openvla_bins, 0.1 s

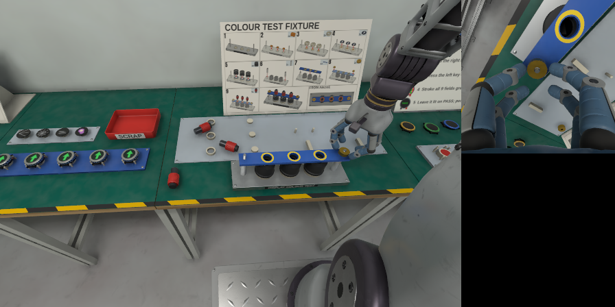R 331 -20 584, 0 63 77, -68 -57 46, 31, tips 19 -23 147, 18 23 147, -18 23 146, -18 -22 146. Base. Head -4 51. Camera 546, 0 -63 -78

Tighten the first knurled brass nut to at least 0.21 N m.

125 127 129 128 101 95 62 128 128 128 128 128 128 128 128 128 128 128 128 128 128 128 128 128
